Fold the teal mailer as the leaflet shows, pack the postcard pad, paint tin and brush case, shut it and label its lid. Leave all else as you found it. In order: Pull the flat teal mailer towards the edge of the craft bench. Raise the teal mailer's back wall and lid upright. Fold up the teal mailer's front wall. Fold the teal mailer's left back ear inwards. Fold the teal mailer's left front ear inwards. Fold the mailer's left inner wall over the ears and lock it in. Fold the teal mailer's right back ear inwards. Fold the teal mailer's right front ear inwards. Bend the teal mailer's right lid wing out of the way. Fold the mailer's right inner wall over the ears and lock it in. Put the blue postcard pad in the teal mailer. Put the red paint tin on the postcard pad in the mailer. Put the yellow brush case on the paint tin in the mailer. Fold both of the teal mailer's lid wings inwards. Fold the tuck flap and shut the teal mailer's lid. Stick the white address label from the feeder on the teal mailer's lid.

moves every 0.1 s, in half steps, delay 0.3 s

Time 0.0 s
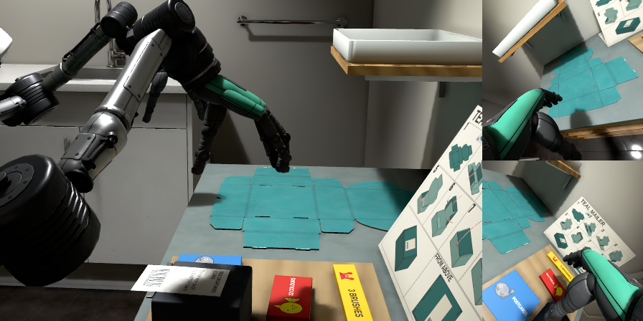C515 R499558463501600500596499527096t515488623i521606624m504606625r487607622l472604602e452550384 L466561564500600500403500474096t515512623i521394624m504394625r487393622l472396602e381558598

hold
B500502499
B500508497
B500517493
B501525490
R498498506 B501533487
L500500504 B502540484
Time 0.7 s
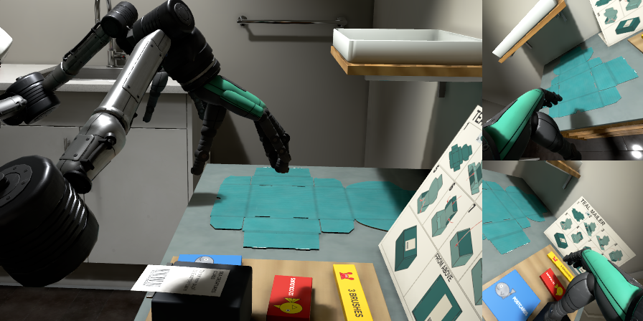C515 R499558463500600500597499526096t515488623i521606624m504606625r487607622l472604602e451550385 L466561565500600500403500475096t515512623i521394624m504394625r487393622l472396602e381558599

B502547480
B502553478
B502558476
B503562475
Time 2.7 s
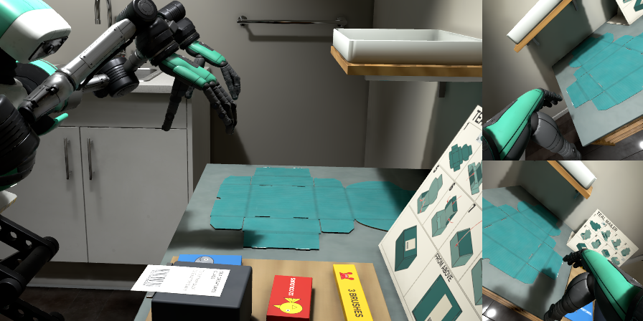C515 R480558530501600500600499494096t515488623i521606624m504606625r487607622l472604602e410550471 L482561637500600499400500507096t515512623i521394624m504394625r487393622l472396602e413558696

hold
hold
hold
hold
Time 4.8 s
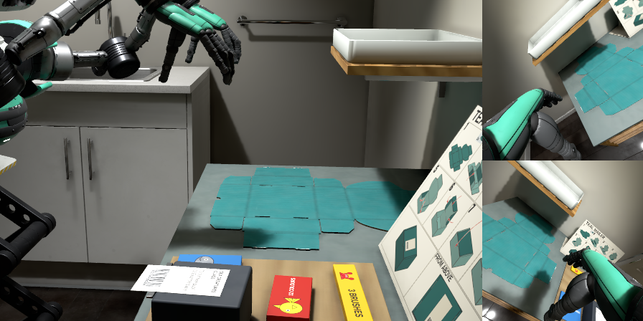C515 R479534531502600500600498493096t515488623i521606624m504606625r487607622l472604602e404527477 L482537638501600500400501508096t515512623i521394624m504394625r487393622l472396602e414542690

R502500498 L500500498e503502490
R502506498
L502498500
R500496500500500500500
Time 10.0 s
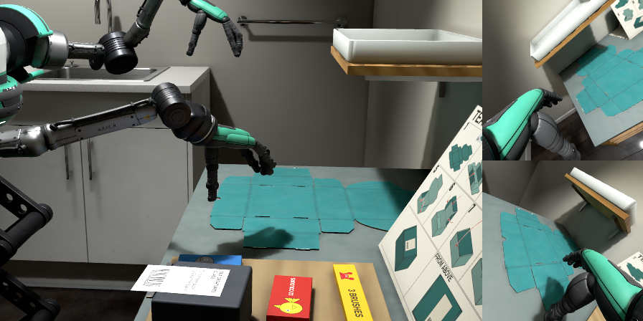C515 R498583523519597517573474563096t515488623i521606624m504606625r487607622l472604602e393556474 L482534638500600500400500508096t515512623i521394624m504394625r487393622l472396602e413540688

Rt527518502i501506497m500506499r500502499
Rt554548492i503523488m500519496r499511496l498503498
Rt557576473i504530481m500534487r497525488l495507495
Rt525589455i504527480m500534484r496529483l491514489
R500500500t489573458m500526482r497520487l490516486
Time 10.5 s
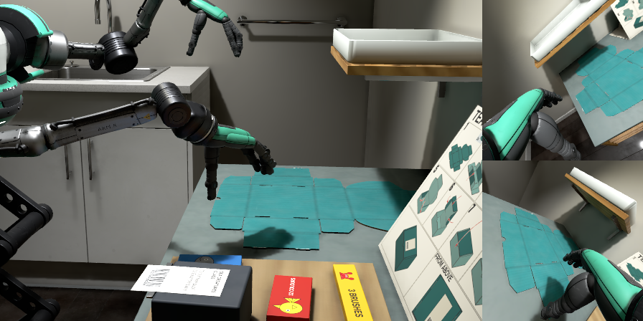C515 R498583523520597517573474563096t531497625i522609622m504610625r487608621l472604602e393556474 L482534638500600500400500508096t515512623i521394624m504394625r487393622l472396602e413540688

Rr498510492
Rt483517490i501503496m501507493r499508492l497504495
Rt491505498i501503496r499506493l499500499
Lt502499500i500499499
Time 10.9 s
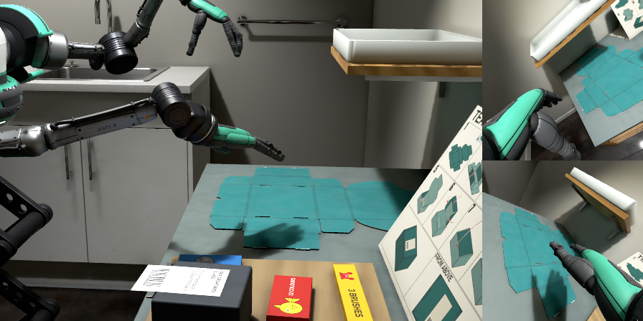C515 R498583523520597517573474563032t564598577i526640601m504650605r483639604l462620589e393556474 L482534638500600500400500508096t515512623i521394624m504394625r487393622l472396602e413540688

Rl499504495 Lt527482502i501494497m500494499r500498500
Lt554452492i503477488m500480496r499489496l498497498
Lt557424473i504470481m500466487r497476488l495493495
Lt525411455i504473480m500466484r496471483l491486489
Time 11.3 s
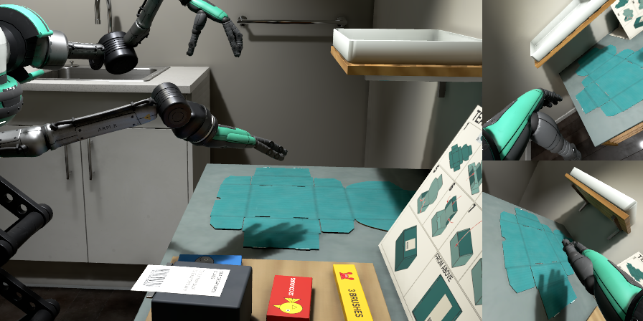C515 R498583523520597517573474563030t555604575i527643597m505654602r483644598l461618591e393556474 L482534638500600500400500508096t517511623i521394624m504394625r487393622l472396602e413540688

Lt489427458m500478486r497480487l490484486
Lm500490491r498490492
Lt483483491i501497496m501493492r499493493l497496495
Lt491495498i501497496r499494493l499500499
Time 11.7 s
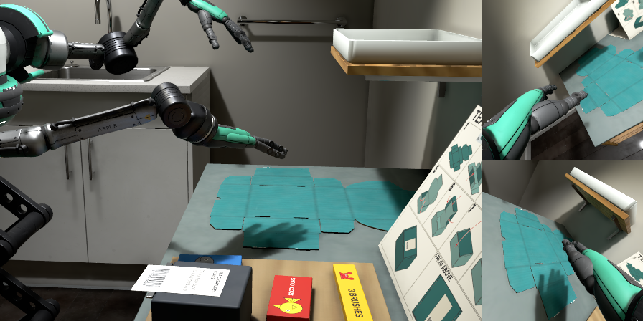C515 R498583523520597517573474563030t555604575i527643597m505654602r483645597l461620589e393556474 L482534638500600500400500508051t578425592i525363604m504356612r484366608l466387596e413540688

Rt505496498
Rt505496497 Lm500499499l499496495
Rt522489497
Rt533481496
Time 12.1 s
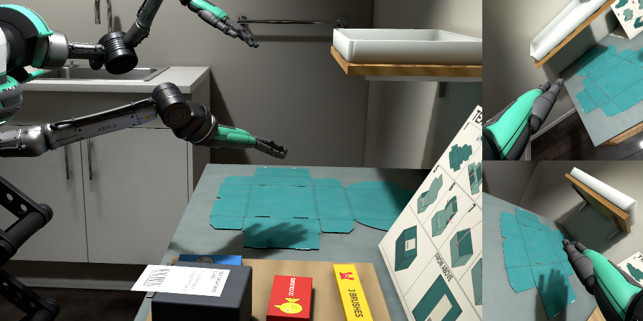C515 R498583523520597517573474563030t555603575i527643597m505654602r483645597l461620589e393556474 L482534638500600500400500508029t556397575i527358598m505347602r483357599l461382591e413540688

Rt532480495
Rt528477492
Rt523474490
Rt520473489
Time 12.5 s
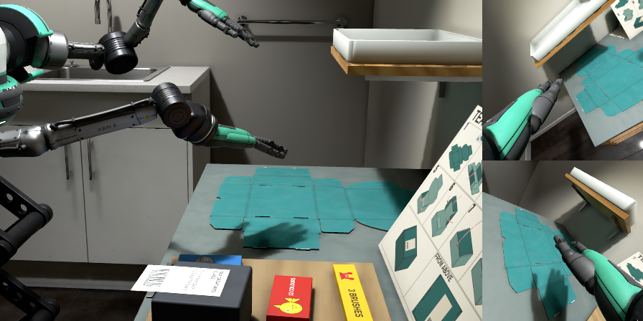C515 R498583523520597517573474563044t582589571i527643597m505654602r483645597l461620588e393556474 L482534638500600500400500508030t555396575i527357597m505347602r483356598l461380589e413540688

Rt516472488
Rt511475489
Rt509476489
Rt506476489
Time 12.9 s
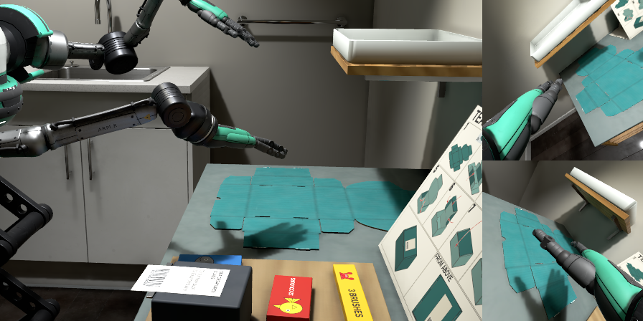C515 R498583523520597517573474563074t610559559i527643597m505654602r483645597l461621588e393556474 L482534638500600500400500508030t555396575i527357597m505347602r483356598l461380589e413540688

Rt504477489
R500506500t502475488 L499506486500502498500
R500524500t500476488 L497526450500504492500
R500538500t499482491 L497544418499506486500
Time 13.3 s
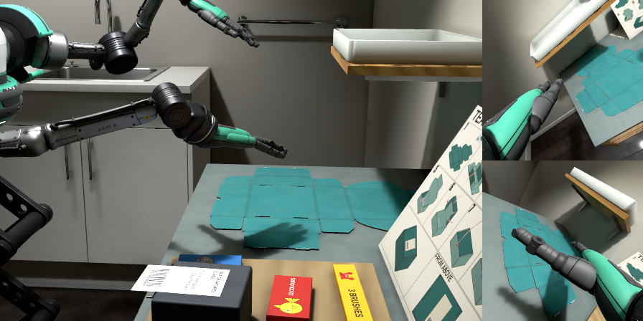C515 R498583523520597517573474563096t622526544i527643597m505654602r483645597l461621588e393556474 L482534638500600500400500508030t555396575i527357597m505347602r483356598l461380588e413540688

R504544500 L497554406497506484500
R506544500 L501556410497506484500
R506544500 L503558412497508484500
R506542498 L505560414497508484500
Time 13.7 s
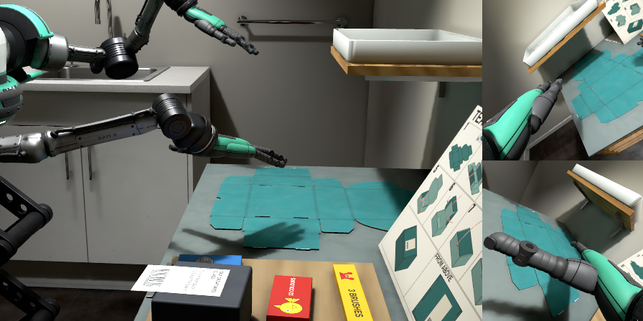C515 R498589523520597517573474563096t622503533i527643597m505654602r483645597l460621588e393558475 L482541626507600499401507511030t555396575i527357597m505347602r483356598l461379588e414543686

R506544498 L507562416499506484500
R508540498 L511566418499506484500
R510538501 L515570421497506486500
R512532501 L518574427497506486500e504534466
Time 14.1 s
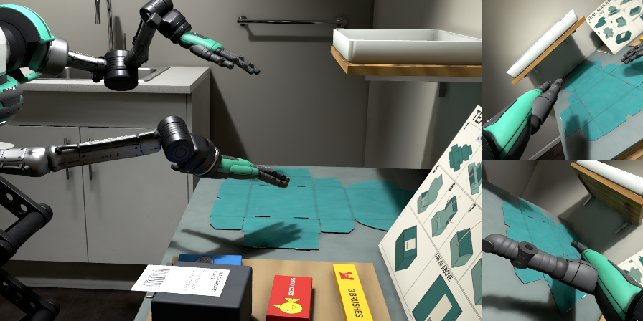C515 R500599523519597517573474563096t622501532i527643597m505654602r483645597l460621588e393562478 L484555605520598496403520516030t555396575i527357597m505347602r483356598l461379588e417553678

R514528499 L520576431499506488500e502532466
R516526499 L524580437499504488500e500534464
R518526497 L527582441499504488500e498536464
R518526499 L531588448499504490500e496536464
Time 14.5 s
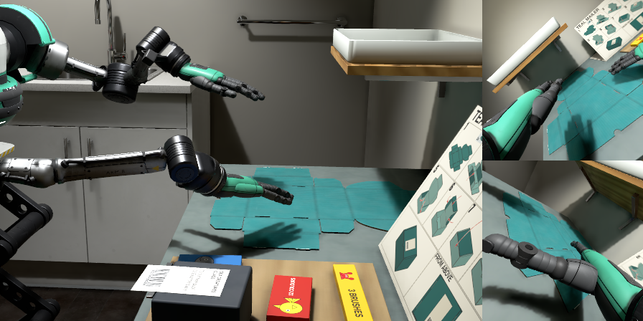C515 R502607523519597517573474563096t622501532i527643597m505654602r483645597l460621588e395565481 L488570588529595494407530520030t555396575i527357597m505347602r483356598l461379588e418561671

R516526499 L535588456498504492500e494532466
R510526499 L536592466498502494500e494530468
R504522500 L539594476498502494500
R500518500 L541592486
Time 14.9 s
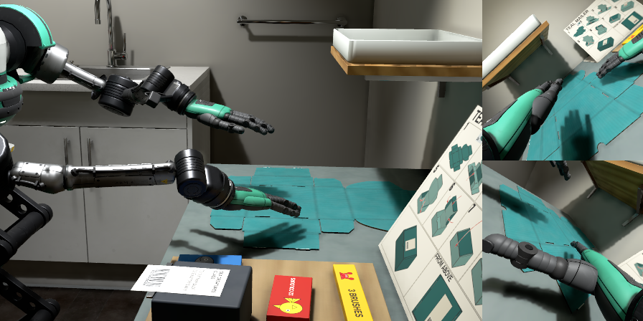C515 R506612522519597517573474563096t622501532i527643597m505654602r482645597l460621588e397566485 L493586578535593492409536522030t555396575i527357597m505347602r483356598l461379588e418566664

R500512500 L542580494
R500512500 L542570498l500501500
R500510500 L538566502
R500512500 L530560504l500501500e499506476
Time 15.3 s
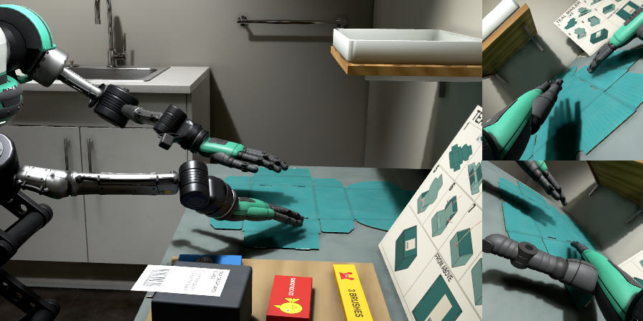C515 R507617522519597517573474563096t622501532i527643597m505654602r482645597l460621587e399568487 L503607572537592491411539523030t555396575i527357597m505347602r483356598l460379588e417573655

R500512500 L516546505l499496495
R500512500 L506532502
R498512500 L500530502
R498512500 L500524502
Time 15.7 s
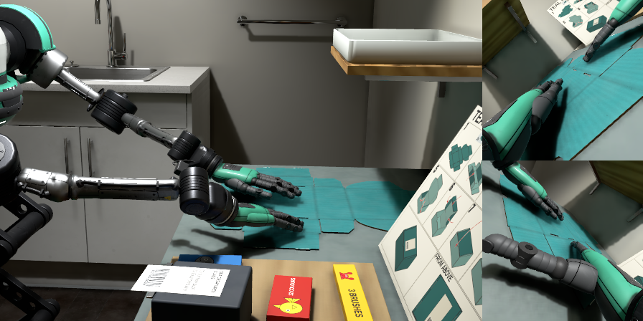C515 R507619522519597517573474563096t622501532i527643597m505654602r482645597l460622587e399568488 L509619572537592491411539523030t555396575i527357597m505347602r483356598l461382591e416575650

L500520502l500498496
Rm500498502l500501498 Lt499499500l500498497
Li500502503
R500508500 Lt500500501i500503503m500502503l500499497
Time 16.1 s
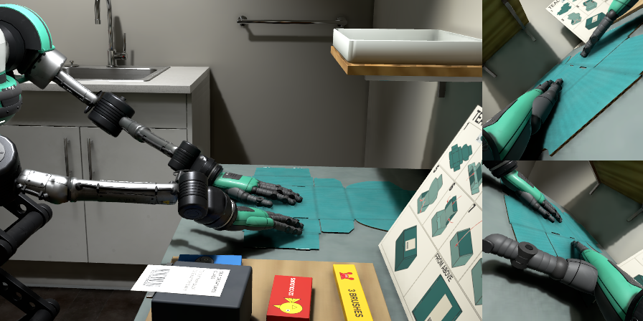C515 R507621522521596517573473563096t622501532i527644596m505656600r482645596l460622587e399569489 L509623572539591490411541523032t555396574i527355595m504345599r482354596l460378587e415576648

R494510502 L494514504t501501500l500499497
R478514503 L480516505t502501500i500504504m500503504r500502503l500499497
R460518502 L462518506t498500501m501504505l500499497
R446516503m501497504 L446518505t500500501i501503504r500503504l500499497
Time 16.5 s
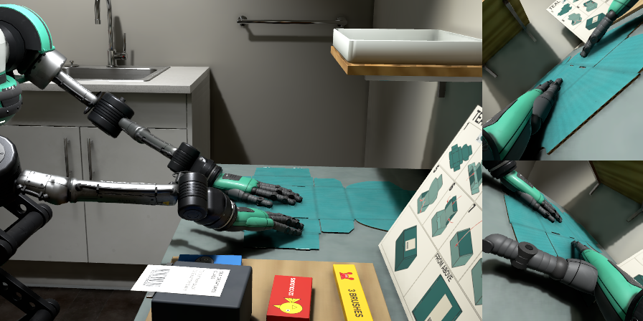C515 R507621522521596518573473563096t622501532i527644596m505656599r482646596l461621588e399569489 L509623572540591490412541522031t555396574i526355595m504344599r482354596l460378586e415577648

R436514502 L436518506t502502501m501505506l499499496e478514533
R430514504 L429518508t502502501i501504505l499498495e476514535
R426514506m502496505 L425518508t499501502i501506506e474516535
R422512505l499502497 L421518507t500501502i500506507m500505506r500504505l500501501e472516532
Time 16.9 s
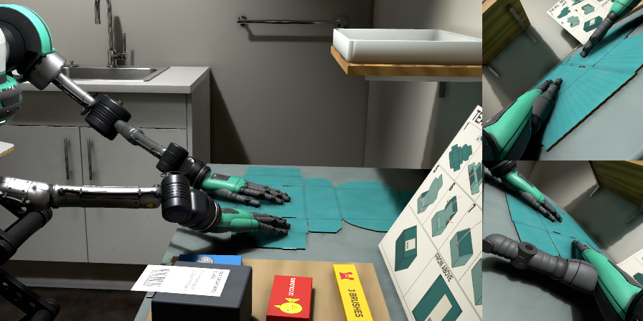C515 R499622523522596518573472563096t622501532i526646594m504657598r482647595l461621588e392571484 L501624572540591490412542522031t555395574i527354594m504344599r482353595l460377585e412579652

R420512505 L419518507t499500502m501506507l501503505e470516530
R420512505 L419520507t501502502m501506507r501505506e470514528
R424514506 L423520508i500506507m501506507e473512524
R430514504 L430520506t501502501i501507507m501507507l500499500e475510521
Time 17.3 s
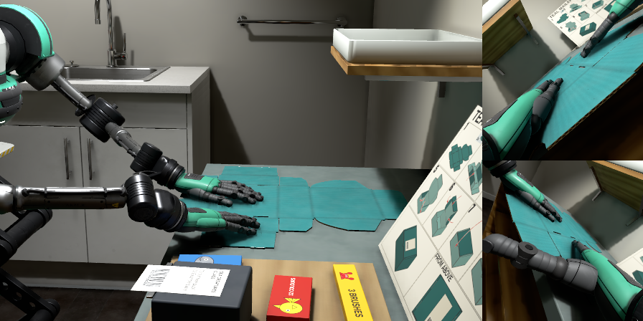C515 R484622524523596518573471562096t622501532i526646594m504657598r482647595l460621588e380570474 L486623573541591489412542522031t556396574i527355595m504344599r482353596l460376582e406583660

R438512504 L436520506t502502501i501507507e477508517
R446512503 L444520505t500501501i501507507m501507507e481508513
R458512504498496508500 L458520504t501502501m501507508l500500499e485506509
R476512503i501497504 L476522505t504502501i500507507m501507508l500499499e494504504
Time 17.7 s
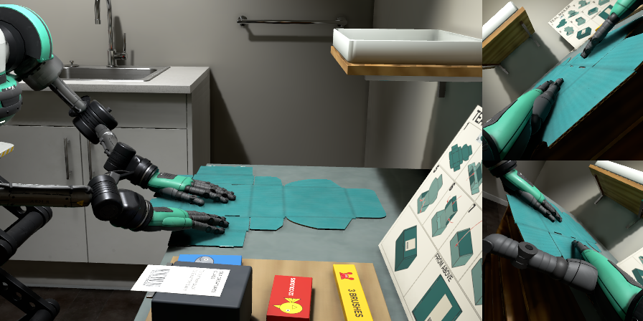C515 R469622525523596518573471562096t622501532i526646594m505657598r482647595l460621587e368565467 L471623574541590489412543521031t556396575i527356596m504345601r482354597l460377585e400585665

Lt504502501i500507508m501508508l500500499
Lt504502500m501508508r501504504l500501501
Lt498500501m501508509
R496504500496498506500 L496518502506500508500t498499501
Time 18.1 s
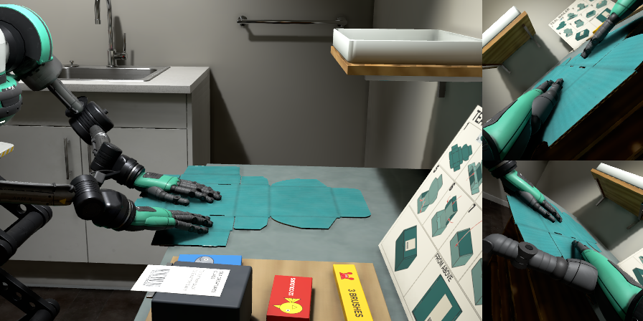C515 R463622525522596519572471563096t622501532i526646594m504657598r481647595l460621587e363561463 L465623575541590489412543521032t557397574i527356596m504346601r482354597l460376584e397586667

R496484500 L500510498506498508500t497499501r501504504
R502464492498496508500 L504506496504496508500t501501501
R520446471503492514500i500499501m499498502 Lt499500500m501507507
R539442448511488519500m499500500 L504512500504500502500r501503502
R556452433517486523500 L508512502503500490500t500499499m501506506
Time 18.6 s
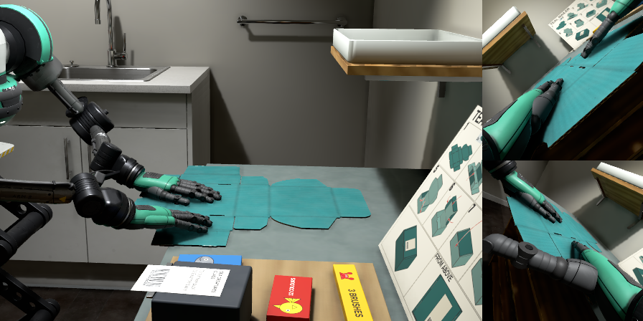C515 R462619525520596518573473563096t622501532i527643597m505654601r482645597l460621587e363559462 L465623574541591490412542520030t555396575i526357598m504347603r482356598l460377585e398587666

R566468428517486523500 L512514501501500480500i501505505m501505505r501503502
R574478430513488519500 L514514501502500472500r500500501
R578490440509492513500e599506552 L514514503502500466500i501504503m501503503r499498499
R583506455504496506500e601494558 L514516503500500464500i501503502m501502502
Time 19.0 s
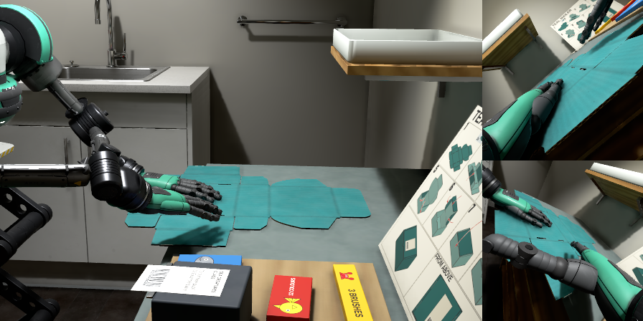C515 R469610516507596525571477567096t622501532i527643597m505653602r482645597l460621587e369560464 L466623574546588490414547519027t555397575i526359600m504350605r483359600l460377585e397587666

R584520471 L514516501500500466500t499500500i501501501m500501501r499497497
R577532490 L514514501502500470500i501499499m500500499
R563538512 L512512503501500474500i501498498m500500499r500498498
R542540536 L510512503501500480500t500500501m500498498
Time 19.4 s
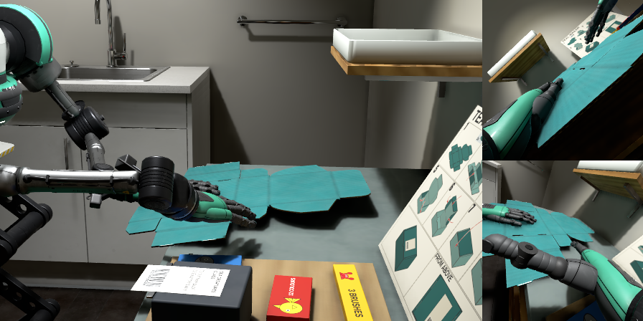C515 R485607504496594534568478570096t622501532i527643597m505653602r482645597l460621587e390562475 L469623574566574490428567519024t556396574i527362602m505353608r483358600l460377585e394590665

R524536541 L506510500501500486500t501500500i500499499m500499498
R511522523 Li500499499m500499499
R504508506 Lm500499498
Li501499499m500499500
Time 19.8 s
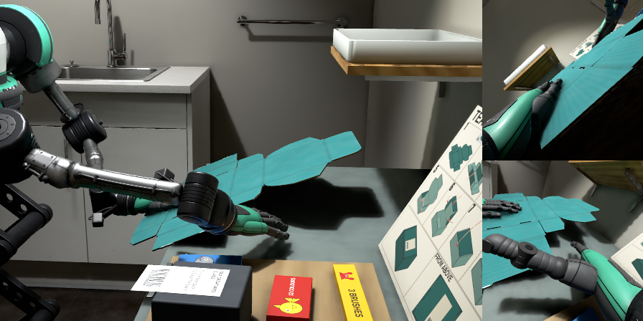C515 R498613507496594533568478570096t622501532i527643597m505653602r482645597l460621587e407559490 L472624574579560489442580518026t554396574i527359599m505350605r482355598l460377585e393591662

Lt501501501
L502504504502500500500m500499499
hold
R507500520l500501498 Lt502501501m500499499
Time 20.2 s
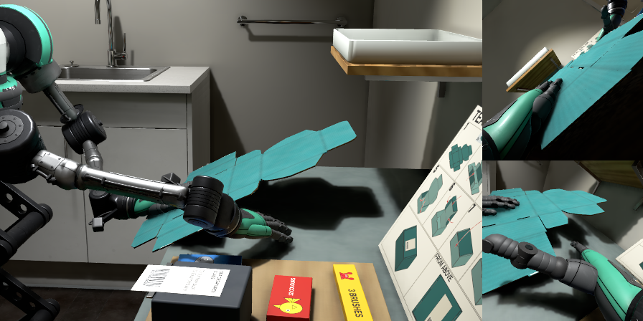C515 R499616510496595532568479570096t622501532i527643597m505653602r482645597l460621587e408560492 L472624574581558489445581518028t555395574i527357597m504348603r482355597l460377585e393592661

R515500545 L504504502
R521500559
R523500559 Lt502501500
R523502559
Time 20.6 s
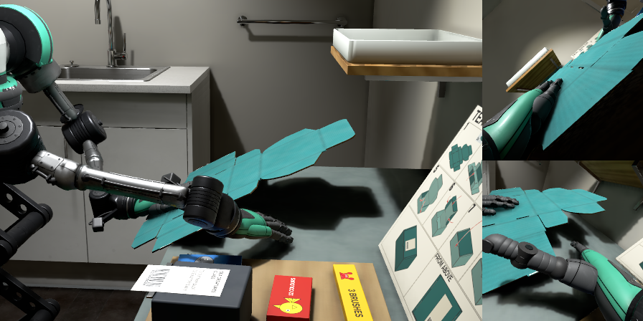C515 R500616512496594533568479570096t622501532i527643597m505653602r482645597l460621588e408560494 L472624574581558489445581518030t555396574i527356597m504346601r482355597l460377585e393592661

R523502559498498496500 Li499500500
R521502561496496492500 L498502502503498514500e506494508
R519504559495494490500 L490500503504498532500t501501501
R512506539 L488498503504498540500i499501501
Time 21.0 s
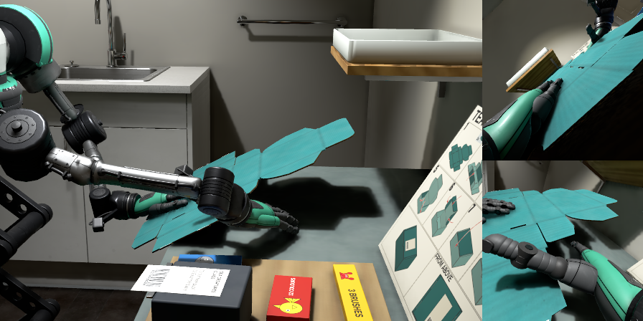C515 R505616525496595532568479570096t622501532i527643597m505653602r482645597l460620588e412560500 L472624574581557489445581518030t556396574i528356596m504346601r482355597l460377585e393591662

R505502516498498496500 L488498503504498540500
L490498503504498540500m500501501
L490500503504498540500t501501501i500501502e516488505
L490506503504500540500i500502503e520486503
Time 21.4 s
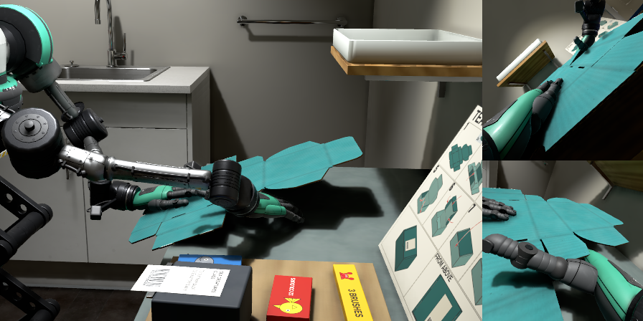C515 R508616535500595530565478573096t622501531i527643597m505653602r482645597l460620588e413561504 L470624574567573490429568519030t556396574i526356596m504346601r482355597l460377585e394590665

L490512503504500538500m501504504e518488499
R508484504500498492500 L494518504502500528500i501502503r501503504
R516464509503494482500 L498524502503500518500i501503504
R510444505501488478500e490496471 L498528502t500500501i501504505m501505506
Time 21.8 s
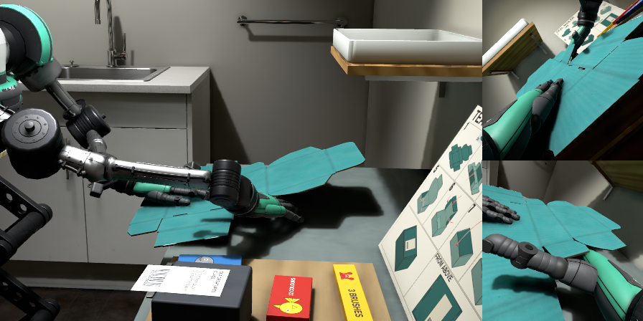C515 R508617535500596529564478573096t622501532i526642598m505653602r482645597l460620588e413561504 L466623574547587490415548520033t556397575i526354594m504343598r482353594l460377585e396588666

R496430498499484482500 Li502506507m502506508r501506508
R484426491497478486500 Lm502507509r502507509
R479428489495472490500 Lt501501501i502507508m503508510r502509510l500503503
R479440485492468492500i501502498 Lt500501502i502508509m503508509r502508509
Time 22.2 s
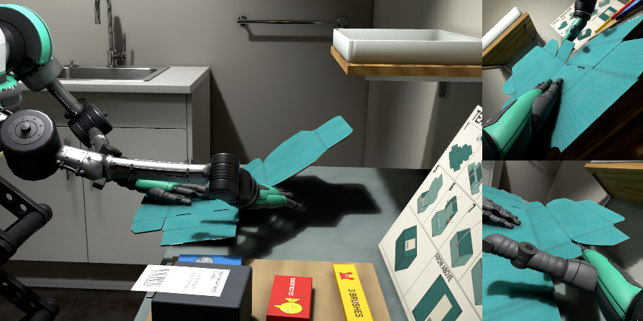C515 R509611536508595529559472576096t622501532i526641600m505653602r482645597l460621588e411561501 L466623574543590490412544519035t556396574i526352591m503341595r481351592l460376583e397588665

R481454485492466496500 L496522504i502508508m502508509l500502503
R487474489494474498500 Lt500501502i502508508m502508509r502507507l500502503
R494490496498488500500 Lt501502502m502508509l500502502
Li501507508m502508509l500501501
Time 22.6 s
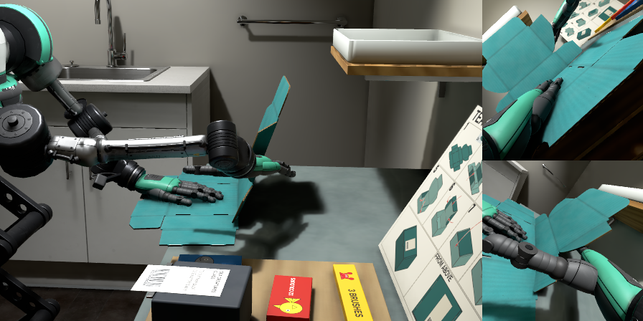C515 R505595533511596527538471588096t622501532i526643598m505653602r482645597l460621588e412555496 L466624574542590490412543519031t557396573i527355595m504345600r482354596l460377585e397588666

Lt500501502i501508508m502508509r502506507
Lt499501502r502507507
R494492496498488500500 Lr502506507
R482480491494474502500 Li501508509
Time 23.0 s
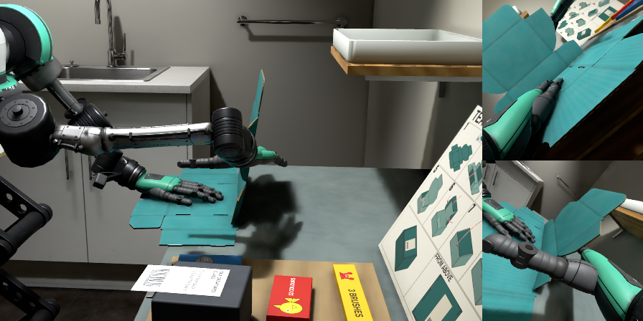C515 R504593532509596526530472591096t622501532i526643597m505653602r482645597l460621588e413554497 L466623574543590490412544519031t557397574i527356596m505346601r482355597l460378586e397587666

R470480494488472503500 Lt499500501
R460492504480478505500 Lt498500501i500508509
R459510514476488505500 Li500507508l500500499
R465530522474496504500
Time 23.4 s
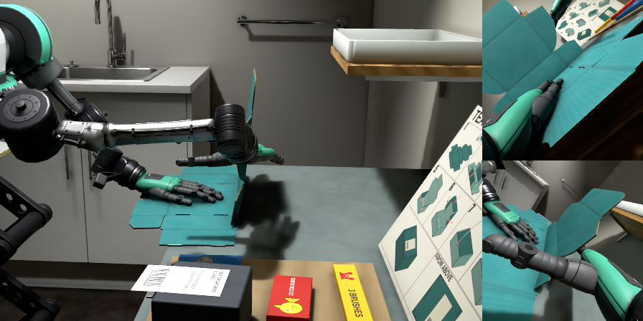C515 R502591531506597525522474594096t622501532i525643598m505653602r482645597l460621588e414551498 L466623574543590490412544519031t556397575i527357596m505346602r482355598l460378586e397588666

R473544522474498504500e485512481 Lt498500501i501507507
R479552515476498503500 Lt498500501i500509508
R480550507480500503500 Lt500500501i500508508l500499500
R474542502484504503500 Lm501508509
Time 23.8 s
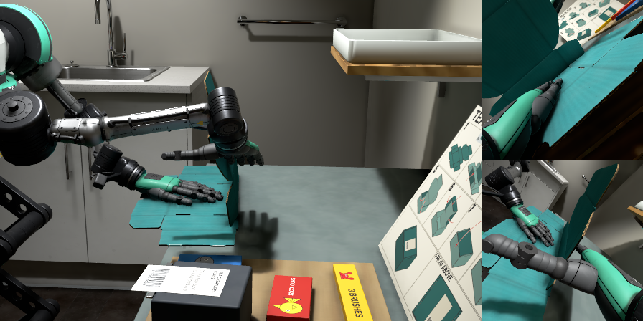C515 R493592533502600509514491599096t622501532i524645596m505653602r482645597l460621588e411553494 L466623574543590490412544519030t555396574i527356597m505346601r482355597l460378585e397588666

R472534500486504503500 Lt499500502
R476526503488502501500 Lt499500501m501509509r501506506
R480520505490502501500 Lm501510509
R478518507492502502500 Lt496499501
